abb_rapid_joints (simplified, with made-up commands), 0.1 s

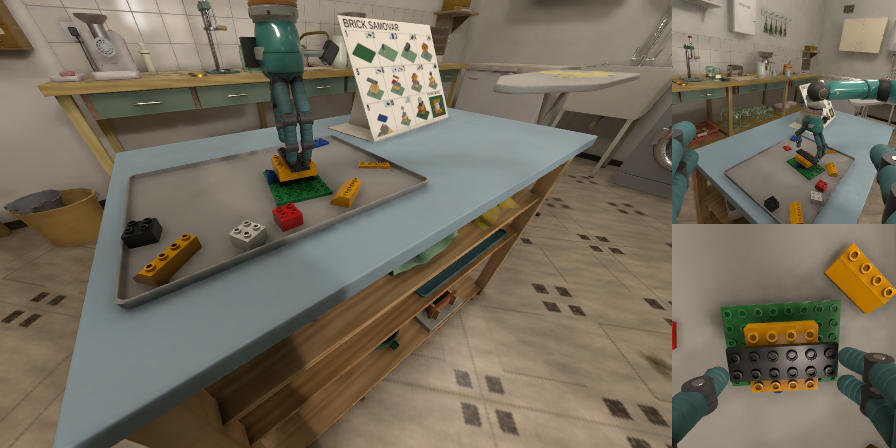R joints 77 73 -57 107 -94 88 73, 477 -278 861, -1 0 -100, -93 37 1, 83, tips 0 -51 146, 12 49 147, -12 49 147. L joints 21 52 31 141 -72 55 -104, 378 175 1136, 46 -89 -7, -89 -46 4, 126, tips 0 75 145, 12 -74 147, -12 -74 147. Torso joints 433. Base. Head -46 38. Camera 163 -62 981, 55 -57 -61, -72 -70 0
T_ROB_R: MoveAbsJ [76.8,73.2,-56.7,106.9,-94.3,88.1,72.8], v10, fine, tool0;
T_ROB_R: g_MoveTo 82.7;
T_ROB_R: Set_thumb [0.0,-51.0,145.5];
T_ROB_R: Set_index [11.5,48.8,146.7];
T_ROB_R: Set_middle [-11.5,48.8,146.7];
T_ROB_L: MoveAbsJ [20.9,52.3,30.7,140.8,-72.3,54.5,-103.8], v10, fine, tool0;
T_ROB_L: g_MoveTo 126.1;
T_ROB_L: Set_thumb [0.0,75.2,145.4];
T_ROB_L: Set_index [11.5,-74.1,146.5];
T_ROB_L: Set_middle [-11.5,-74.1,146.5];
Set_torso [432.6];
Set_base [0.0,0.0,0.0];
Set_head [-45.9,37.9];

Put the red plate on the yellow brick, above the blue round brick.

T_ROB_R: MoveAbsJ [77.4,73.5,-56.4,106.9,-93.7,88.8,72.8], v80, fine, tool0;
T_ROB_R: g_MoveTo 82.1;
T_ROB_R: Set_thumb [0.0,-49.9,145.6];
T_ROB_R: Set_index [11.5,49.4,146.6];
T_ROB_R: Set_middle [-11.5,49.4,146.6];
T_ROB_L: MoveAbsJ [20.9,52.3,30.6,140.8,-72.3,54.5,-103.8], v10, fine, tool0;
